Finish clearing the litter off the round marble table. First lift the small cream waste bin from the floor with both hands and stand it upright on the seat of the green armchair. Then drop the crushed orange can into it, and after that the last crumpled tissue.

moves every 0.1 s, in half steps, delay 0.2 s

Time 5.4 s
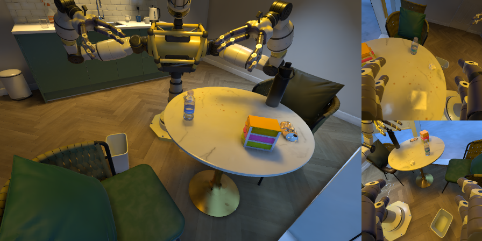C536 R392566533574558466447520418202t529383735i529616735m471616735r471384735e286609623 L576563496430561463441480578201t529617735i529383734m471383734r471617734e683603584

hold
R500496500 L500496500
R501486502e504494493 L501484502e498486501
R501472502e505484490 L501472502e499472502
R499460502e505470490 L501460502e499460502
R500454500e505462488 L500454500e496456499
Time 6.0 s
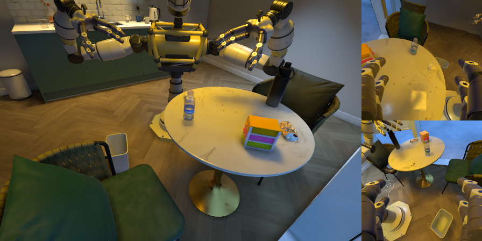C536 R392564533575557466447520418202t529383735i529616735m471616735r471384735e286608622 L576560496430561463441480578201t529617735i529383734m471383734r471617734e683602583

R500454500e505460490 L500452500e496456501
R500454500e505460494 L501454502e499454502
R500456500e503462495 L500456500e499456504
R499462498e503466497 L499462498e499462502
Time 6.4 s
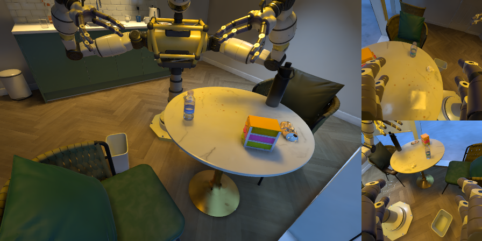C536 R392554533575558466447520418202t529383735i529616735m471616735r471384735e287601620 L577550496430561463441480578201t529617735i529383734m471383734r471617734e682592584

R499462498e504466499 L500462500e499462504
R500458500e503462497 L500458500e499458504
R502458501e503460497 L500458500e499456504
R502458499e501460498 L499458498e499456502
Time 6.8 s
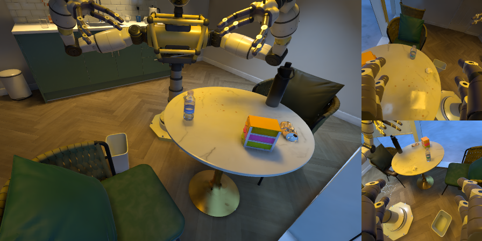C536 R392545533575557466447520418202t529383735i529616735m471616735r471384735e288592619 L577541496430561463441480578201t529617735i529383734m471383734r471617734e682583584

R500460500e501462498 L500462500e499460502
R500462500e501464498 L500462500e499464504
R499462498e503466497 L499462498e501462502
R499464498e503466497 L499464498e501462502
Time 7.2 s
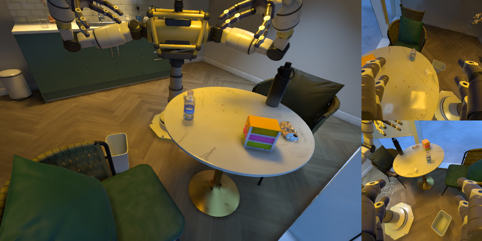C536 R392536533574558466447520418202t529383735i529616735m471616735r471384735e289583618 L577532496430562463441480578201t529617735i529383734m471383734r471617734e681573585

R500468500e502468499 L500468500e501466504
R502474499e502474501 L500474500e504470507
R500484500e502486501 L500486500e504482505
R500496500
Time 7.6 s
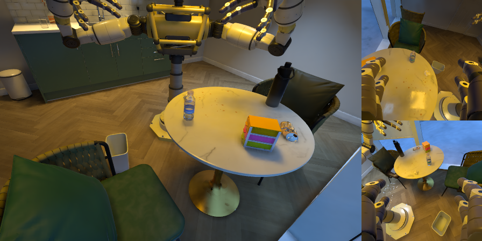C536 R392527533574558466447520418202t529383735i529616735m471616735r471384735e289575617 L576524496430562463441480578201t529617735i529383734m471383734r471617734e682563585

hold
hold
hold
hold
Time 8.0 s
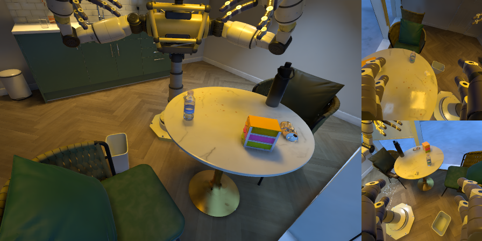C536 R392527533574558466447520418202t529383735i529616735m471616735r471384735e289574617 L576523496430562463441480578201t529617735i529383734m471383734r471617734e682563586

R499524504t500512500i500488500m500488500r500512500e509536495 L482512511501502498500t500488500i500512500m500512500r500488500
R500548508498502499500e512564507 L465526523503502497500
R498562509498504499500t500510500i500489500m500489500r500511500e512574519 L454536528503502497500t500490500i500511500m500511500r500489500
R499562511498502501500t500506499i500490499m500490499r500510499e512572521 L453536530505504496500t500494500i500511500m500511500r500489500
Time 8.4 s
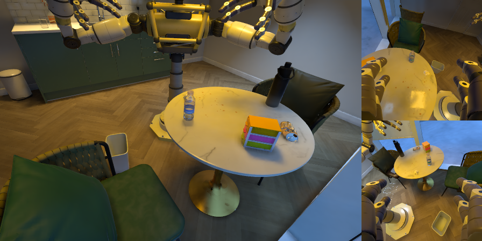C536 R392530534574557466447520418192t529391735i529609735m471609735r471391735e290577617 L574525498431562464441480578193t529609735i529391735m471391735r471609735e682563586

R501566512498502501500t500505500i500489500m500489500r500511500 L455536532505506496500t500495500i500511500m500511500r500489500
R501580512498502501500t500506500i500489500m500489500r500511500 L444544537507506496500t500494500i500511500m500511500r500489500
R499590513498504501500t500507500i500488500m500488500r500512500 L434552544507506496500t500493500i500511500m500511500r500489500
R497594511499504502500t500508500i500489500m500489500r500511500 L428560548509506495500t500492500i500511500m500511500r500489500
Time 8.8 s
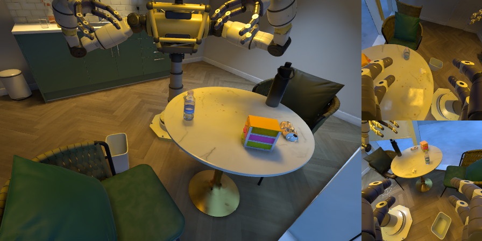C536 R392545536574554461444518419169t529400735i529595735m471595735r471405735e294595621 L564534505432565467442479579169t529600735i529405735m471405735r471595735e681565585

R497596511501504502500t500508500i500489500m500489500r500511500 L430560547509506495500t500492500i500511500m500511500r500489500
R497592511501502502500t500509500i500488500m500488500r500512500 L432558547509506495500t500492500i500511500m500511500r500489500
R496592509501502504500t500509500i500489500m500488500r500512500 L430562547512506497500t500491500i500512500m500512500r500489500
R495592506501504504500t500509500i500488500m500488500r500512500 L430564547512504497500t500491500i500512500m500512500r500488500
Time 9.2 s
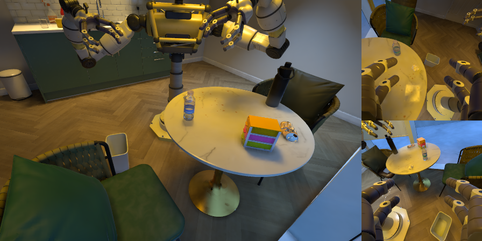C536 R391566538574552457442517421145t529410735i529581735m471581735r471419735e304620629 L548547516434570472443477579146t529590735i529418735m471418735r471582735e678569583

R495592504501506504500t500509500i500488500m500488500r500512500 L433566548510504497500t500491500i500512500m500512500r500488500
R492590502501506504500t500510500i500488500m500488500r500512500 L433564548510504497500t500491500i500512500m500512500r500488500
R489586499t500510500i500488500m500488500r500512500 L436564545512504499500t500490500i500512500m500512500r500488500
R491586496504504505500t500510500i500488500m500488500r500512500 L435568548512502499500t500490500i500512500m500512500r500488500
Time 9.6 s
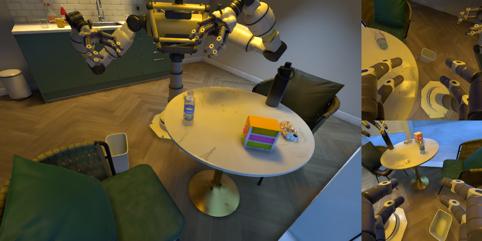C536 R390586539572552454439516422118t529422735i529566735m471566735r471434735e316638641 L533562527436573478443473578119t529578735i529433735m471433735r471567735e673574579

R489584497504506505500t500511500i500488500m500488500r500512500 L437568547512500499500t500490500i500512500m500512500r500488500
R488578495504506505500t500512500i500488500m500488500r500512500e534534544 L439566547512500499500t500489500i500512500m500512500r500488500
R487578491504506505500t500512500i500488500m500488500r500512500e532528539 L440568546513500501500t500488500i500512500m500512500r500488500
R483576486504506505500t500512500i500495500m500495500r500505500e523520535 L440572546513498501500t500488500i500505500m500505500r500494500
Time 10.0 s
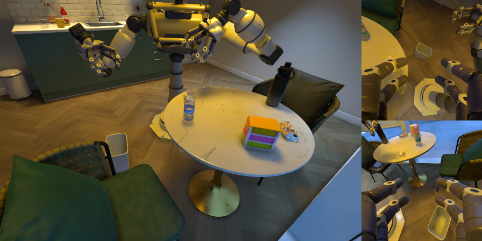C536 R387605538570554453437516424090t529436735i529552735m471551735r471449735e325649653 L519577538437576485443468575092t529565735i529448735m471448735r471553735e666579574

R483574484504508507500t500512500i500495500m500495500r500505500e518514532 L441572548513496501500t500488500i500506500m500506500r500494500
R482572480506508507500t500512500e513510523 L441574548513496501500t500487500
R481570478506508507500t500502499i500494499m500494499r500506499e509506518 L444574545515494500500t500498499i500504499m500504499r500496499
R476566474507506509500t500506498i500487497m500487497r500513497e501500510 L449576546515492502500t500493498i500513497m500513497r500487497
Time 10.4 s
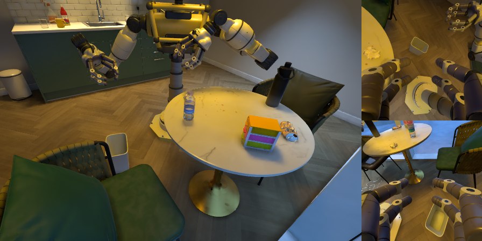C536 R384622535567557452434516427065t529452735i529543735m471542735r471457735e332654661 L506593549438578490440461570067t529549735i529457735m471457735r471543735e659587571

R477562469507506509500t500503499i500497499m500497499r500503499e496496501 L449578546515492502500t500497499i500503499m500503499r500497499
R475556464509508510500t500508499i500494498m500494498r500506498e491494490 L453580545515490502500t500490498i500508498m500508498r500492498
R472554460510510512500t500498501i500506501m500506501r500494501 L453582547517488501500t500498501i500494502m500494502r500506502
R468548455510508512500t500500502i500506502m500507502r500494502 L455584546518486503500
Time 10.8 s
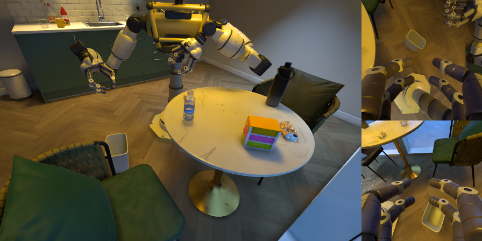C536 R379637529563562453431517430050t529459733i529534733m471534733r471466733e333655663 L494610559438579496436453561051t529542734i529465733m471465733r471535733e651598569

R467544449512508511500t500499501m500507502r500493502 L457586546518484503500
R463538442514510513500i500503501e471476450 L462586542518482503500
R461534436515510515500e470470438 L465590545520482503500
R460528432515510516500e469464430 L470592542520480503500
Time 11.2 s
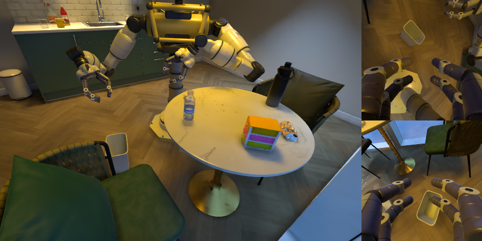C536 R370650517554572457425518436055t529460735i529540735m471540735r471460735e327650654 L483631571438578500430444544054t529540734i529460735m471460735r471540735e642616574

R459524429516510518500e470460423 L472592539521476502500
R456522427514510519500e475460422 L469594538521474502500
R457524429513510517500e482462424 L465594537520476503500
R459526437513512517500e489466432 L461592532520476503500
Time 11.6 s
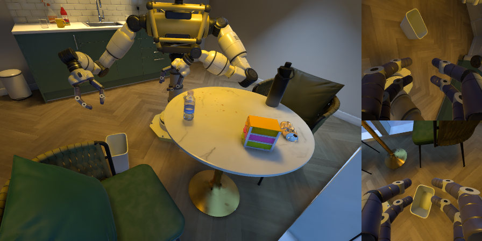C536 R362656504545581464421518441055t529460734i529540735m471540735r471459735e322644641 L477649579437578502425439524055t529540735i529460735m471460735r471540735e639628581

R462528440511512518500e495472439 L460594526519476501500
R464532448509512516500e501480452 L454590520516476499500
R464536454508512514500 L448592515516476498500
R469540465506512513500 L441588504514478498500
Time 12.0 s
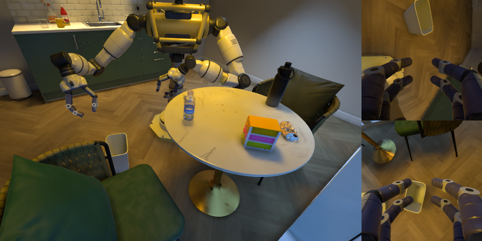C536 R352663491534589471416515449055t529460734i529541735m471541735r471459735e319636625 L468669586436577503423436501055t529540735i529460735m471460735r471540735e633643594

R474542476501512512500 L436582495510478497500
R481546491498512509500e506514513 L427576486507478496500
R485548506497510505500e506522529 L424568476505480494500
R492550523494508502500e502528551 L421558462500484492500
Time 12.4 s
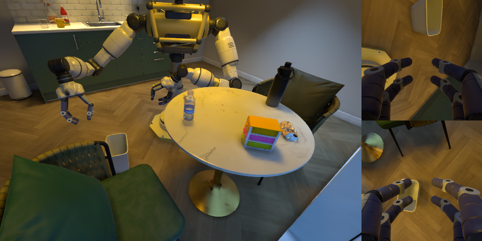C536 R345673484525593474411512456055t529460734i529541735m471541735r471459735e320634617 L454688587437578501423439481055t529540735i529460735m471460735r471540735e620655603

R498548536491508498500e500530571 L418546455495486491500
R506550550491508496500e503536589 L417534445491488492500
R511548559488506495500e506538600 L420526438489492491500
R515550566487504491500e511540609 L419522434489494491500
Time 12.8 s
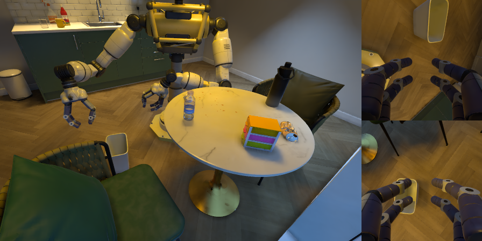C536 R344684490523592469408510461055t529460734i529541735m471541735r471459735e321639627 L436700579442582496422444473055t529540735i529460735m471460735r471540735e599660603

R516552568487502489500e518538613 L417518430487494489500
R516554570488502489500e526534611 L420520431485494490500
R516558570489504491500e534532611 L420524431485494492500
R515564566489504491500e539530605 L425532436487494491500e416452455
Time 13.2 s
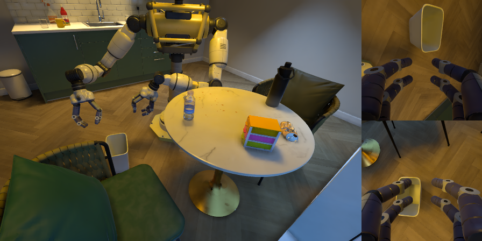C536 R348695504527588460408511463055t529460734i529541735m471541735r471459735e324647649 L418705565449585489419448474055t529540735i529460735m471460735r471540735e577657596

R516570564489502491500e543528600 L428538437485494492500e424428432
R515580558489502491500e547524593 L434548438486494494500e426436453
R513584552491502492500e548522580 L443558446490496495500e429446470
R509578539494502495500e541518557 L459560460493498496500e446466486
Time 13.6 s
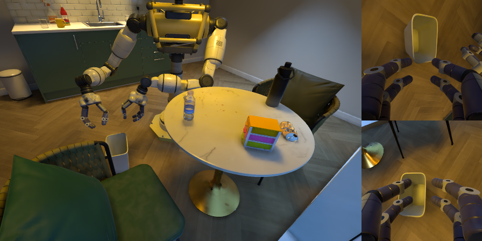C536 R351709518531582452408514464055t529460734i529541735m471541735r471459735e332654673 L401713551457588481415453475055t529540735i529460735m471460735r471540735e556645586

R505570526497502497500e533514534 L475556472494498500500e466488504
R504552513 L490544486494498502500
R502536506 L500536492e499500502
R500518500500500500500 L503518495e505496494
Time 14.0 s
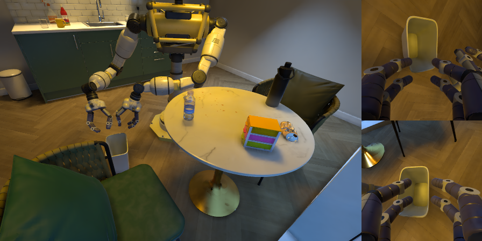C536 R354725526534579449408516464055t529460734i529541735m471541735r471459735e341658685 L392725544460589477414455475055t529540735i529460735m471460735r471540735e541636583

L503506495e507498494
R500500500
hold
R500500500
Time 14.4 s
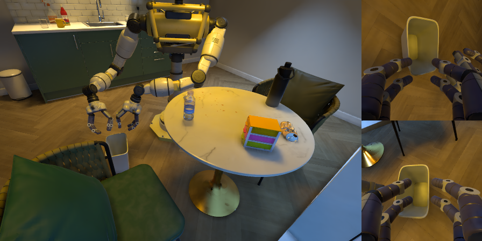C536 R354729526534578448408517464055t529460734i529541735m471541735r471459735e343659686 L392729543460588475415454475055t529540735i529460735m471460735r471540735e541636583

R500510500e456478504 L500508500e501506498
R500524500e408458506 L500524500e500518494
R499540502e394456501 L500542500e500532494
R499550504e405462494 L500550500e501540496
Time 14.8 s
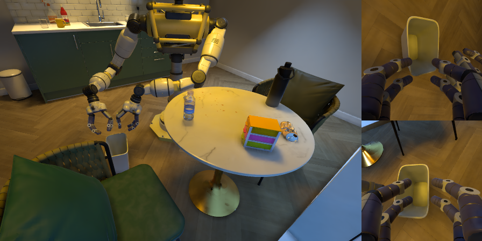C536 R353730526533579448408516465055t529460734i529541735m471541735r471459735e339657686 L392730543460588475415454475055t529540735i529460735m471460735r471540735e541636583

R499552504e419470488 L500552500e501540496
R499544502e438480487 L500544500e502538493
R501538502e446484484 L502540499e504538493
R501536502e444480479 L502536499e504538493
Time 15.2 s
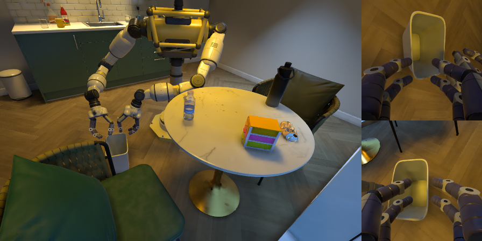C536 R354742526533579449408516465055t529460734i529541735m471541735r471459735e319649684 L392742543460588475415454475055t529540735i529460735m471460735r471540735e540644582

R498526501e441474477 L500526500e505534488
R498510501e452464476
Re473470485 L499500498
hold
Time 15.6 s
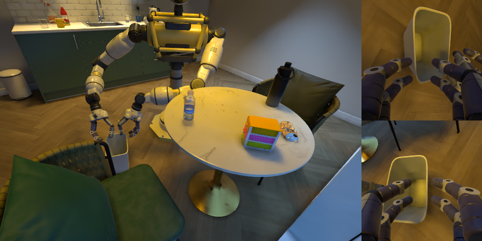C536 R353748526533579448408516465055t529460734i529541735m471541735r471459735e307646680 L392748543460588475415454475055t529540735i529460735m471460735r471540735e541652580

hold
R500502500500500500500
R500500500 L501500502
R501512502e485490490 L501510502e501512498
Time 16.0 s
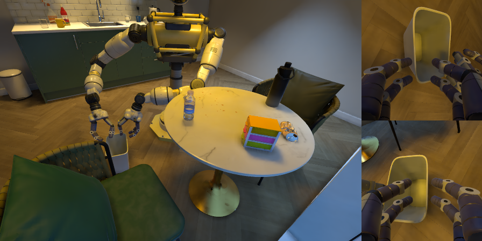C536 R353748526534579448408516465055t529460734i529541735m471541735r471459735e304642679 L392748543460588476415454475055t529540735i529460735m471460735r471540735e541652580

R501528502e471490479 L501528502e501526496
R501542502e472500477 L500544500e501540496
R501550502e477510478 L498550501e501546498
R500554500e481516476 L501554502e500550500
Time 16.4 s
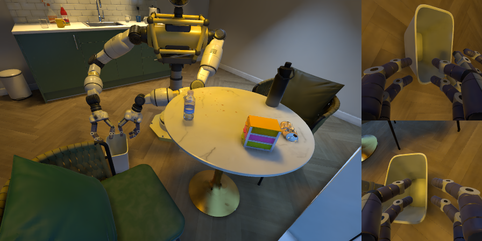C536 R354752526533579448408516465055t529460734i529541735m471541735r471459735e301641676 L392752543460588476414454475055t529540735i529460735m471460735r471540735e541655579

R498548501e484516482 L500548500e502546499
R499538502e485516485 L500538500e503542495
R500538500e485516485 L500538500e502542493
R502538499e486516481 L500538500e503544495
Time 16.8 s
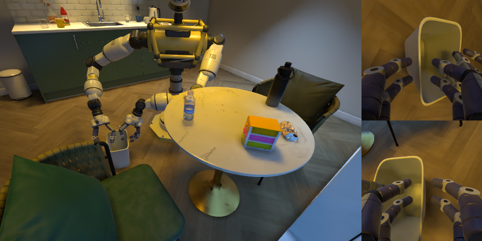C536 R353763526533579448408516465055t529460734i529541735m471541735r471459735e297645672 L392763543460588475415454475055t529540735i529460735m471460735r471540735e541665579

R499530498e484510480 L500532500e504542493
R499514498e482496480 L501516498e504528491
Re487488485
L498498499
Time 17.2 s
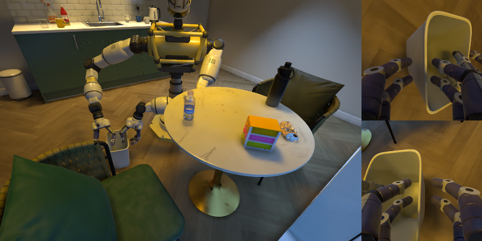C536 R354771526533579448408516465055t529460734i529541735m471541735r471459735e293648668 L392771543460588475415454475055t529540735i529460735m471460735r471540735e542676577

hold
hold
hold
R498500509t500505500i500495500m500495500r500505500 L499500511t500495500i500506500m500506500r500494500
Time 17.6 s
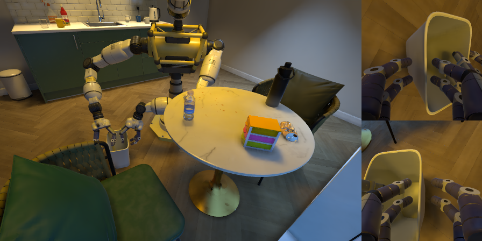C536 R354771526534579448408516465055t529460734i529541735m471541735r471459735e292647667 L392771543460588475415454475055t529540735i529460735m471460735r471540735e542676577

R495502520 L496502522502500501500
R494502529t500505500i500495500m500495500r500505500 L494502529t500495500i500506500m500506500r500494500
R495502533t500505500i500495500m500495500r500505500 L494502531504502501500t500495500i500506500m500506500r500494500
R493500535i500495500m500495500r500505500 L493500533504502501500t500495500i500506500m500506500r500494500
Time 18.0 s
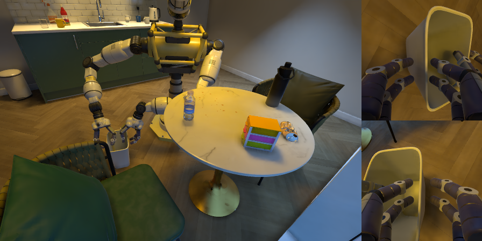C536 R353771530533579448408516465046t529465734i529536735m471536735r471464735e291644669 L391771547459588476415454475044t529535734i529465735m471465735r471535735e542677578

R493500533t500504500i500495500m500495500r500505500 L493500533504500501500t500495500i500506500m500506500r500494500
R494502529t500504500i500495500m500495500r500505500 L492502531504500501500t500495500i500506500m500506500r500494500
R496500522t500504500i500495500m500495500r500505500 L495502524t500495500i500506500m500506500r500494500
R500502515t500504500i500495500m500495500r500505500 L498502513t500495500i500506500m500506500r500494500
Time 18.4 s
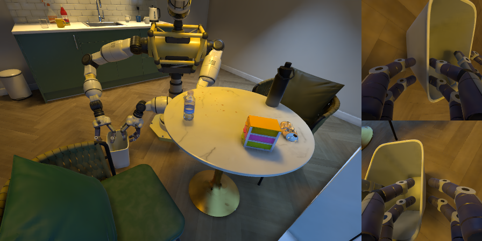C536 R351771536533579448408516465036t529469734i529531735m471531735r471469735e289639671 L390770554458588479415454474032t529530734i529472735m471472735r471528735e542678579

Rt500504500i500495500m500495500r500505500 L499500504t500495500i500506500m500506500r500494500
R499500498t500504500i500495500m500495500r500505500 Lt500495500i500506500m500506500r500494500
Rt500504500i500495500m500495500r500505500 Lt500495501i500506500m500506500r500499500
Rt500504500i500495500m500495500r500505500 Lt500495500i500506499m500506499
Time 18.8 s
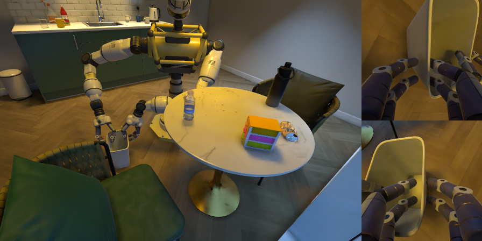C536 R351771539534579448408516465024t529475734i529525735m471525735r471475735e289637673 L390771556458588480415454474018t529523734i529479735m471479735r471522735e541679580

Rt500504500i500495500m500495500r500505500 Lt500495500i500506500m500506500
Rt500504500i500495500m500495500r500505500 Lt500494500i500505500m500505500
Rt500504500i500495500m500495500r500505500 Lt500495500i500505500m500505500
Rt500504500i500495500m500495500r500505500 Lt500498499i500503499m500503499r500496499
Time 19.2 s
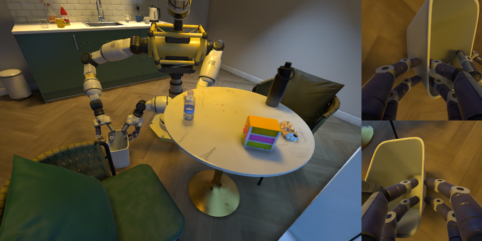C536 R351771538534579448408516465013t529480734i529519735m471519735r471481735e288637672 L390771556458589480415454474005t529517735i529486735m471486735r471521735e541679580

Rt500504500i500494500m500495500r500505500 Lt500491495i500514494m500513494r500485494
Rt500504501i500500499m500500499r500505500 Lt500484492i500524488m500523488r500475489
R501500502t500504501m500501500r500505500 Lt500481491i500529485m500528486r500472487
Rt500505500r500501500 Lm500527486r500474488
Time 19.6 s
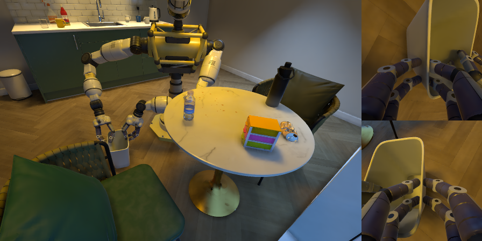C536 R351771538534579448408516465003t529485734i529514735m471514735r471487735e288637672 L390771556458589480415454474000t529514734i529488734m471489734r471518734e541679580

Rt500503498i500493498m500494498r500505497 Lm500526487
Rt500508495i500483494m500484494r500515493 Li500527486
Rt500515492i500473489m500474488r500525488
Rt500518491i500471486m500472486r500529485 L498498501
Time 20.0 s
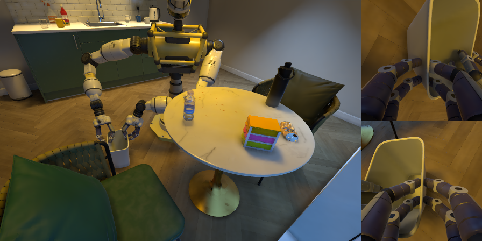C536 R351771539534579448408516465000t529489734i529514734m471514734r471489734e288637672 L390771556459589480415455474000t529513734i529489734m471490733r471517733e541679580

hold
Ri500473487
Rr500528486 L500498500
hold
R502496499 L499494498
R501486498e496482493 L499484498e506486498
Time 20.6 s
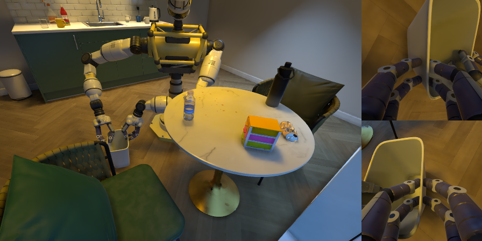C536 R351771539533579448408516465000t529490733i529512734m471512734r471490734e289637673 L390771556459589480415455473000t529513734i529489734m471490733r471517733e541679580

R499474498e496468493 L499472498e504472501
R499464498e498460494 L499462498e502460501
R501460502e496454495 L500458500e504456501
R500450500e494448495 L500450500e506456498
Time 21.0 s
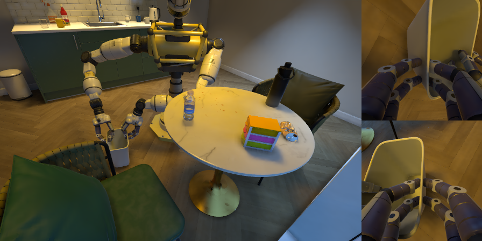C536 R351766538533579448408516465000t529490733i529512734m471512734r471490734e288634672 L390766556459589480415454474000t529513734i529489734m471490733r471517733e541676580

R501452502e494450495 L500450500499502502500e506458498
R500460500499498498500e497456497 L500456500e504458501
R500464500e499458496 L500460500e503458503
R501460502e496454495 L500456500e502456501
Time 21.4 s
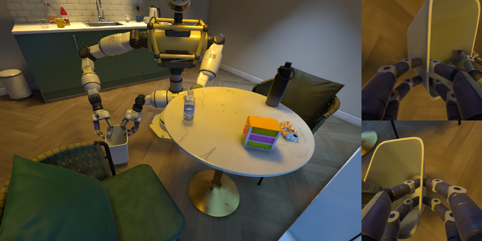C536 R351755538534578448408516465000t529490733i529512734m471512734r471490734e287621672 L390755556458589480415454474000t529513734i529489734m471490733r471517733e541663580

R502456499e497454497 L500454500e504456501
R502458501e499456496 L501458502e504458501
R501460502e499456496 L500458500e502458501
R501460502e499456496 L500458500e502458501
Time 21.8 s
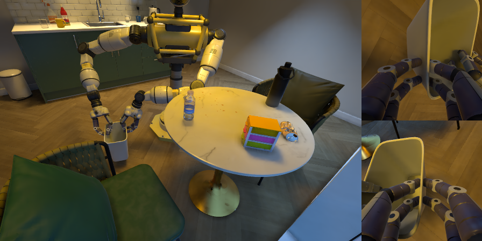C536 R351747538534578448408517465000t529490733i529512734m471512734r471490734e287614672 L390747556458589480415454474000t529513734i529489734m471490733r471517733e541656580

R502462501e499458496 L500460500e502460501
R502460499e498456494 L500458500e504460501
R502458501e498454494 L501456502e504460501
R501458502e496452495 L498456501e504458501
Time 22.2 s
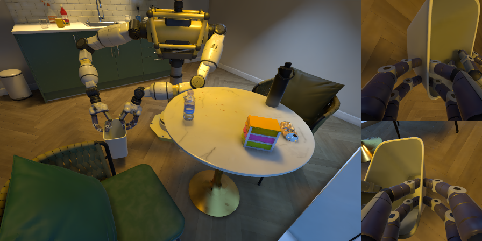C536 R351738538534578448408517465000t529490733i529512734m471512734r471490734e287605672 L390738556458589480415454474000t529513734i529489734m471490733r471517733e541646581

R501460502e498454494 L498458501e502458501
R500460500e498456494 L500460500e502458501
R502460499t500517492i500472486m500474487e498456494 L500458500e504458501
R501458502e498450492 L500454500e504458499
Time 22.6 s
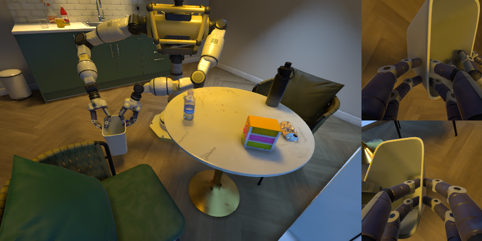C536 R351729538534578448408517465000t529490733i529512734m471512734r471490734e287595671 L390729556458589480415454474000t529513734i529489734m471490733r471517733e541637581

R501458502e498452492 L500456500e504458499
R501468502e500460494 L500466500e502462501
R500478500e502470493 L500476500e503470503
Re500484494 L500486500
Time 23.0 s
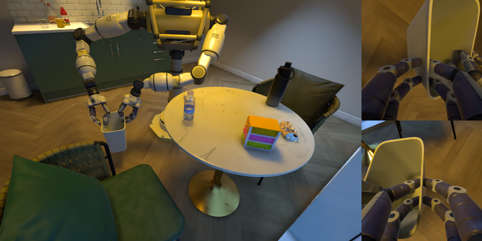C536 R351720539534578448408517465000t529490733i529512734m471512734r471490734e287585670 L390720556458589480415454474000t529513734i529489734m471490733r471517733e541627581

R502496499 L500494500
hold
hold
L500496500499502504500
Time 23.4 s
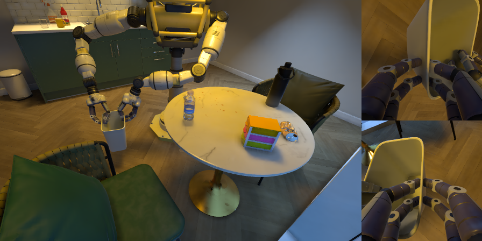C536 R351718539534578448408517465000t529490733i529512734m471512734r471490734e287582670 L390718556459589480415454474000t529513734i529489734m471490733r471517733e540623582

hold
R502496493500498500500 L501494496499500502500
R505490480500494500500 L501488487499496502500t500481491i500528485r500475489
R510482462500488500500 L504480476499490502500
